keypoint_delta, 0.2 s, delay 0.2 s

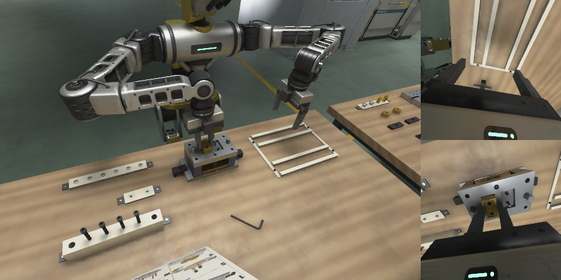R 22 505 497, 11 99 -3, 91 -9 40, 30. L 306 470 619, 0 100 0, 39 0 -92, 106. Base. Camera 627, 5 70 71, 100 -8 0

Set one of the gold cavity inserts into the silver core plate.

R503501500499498506481502498 B500500500
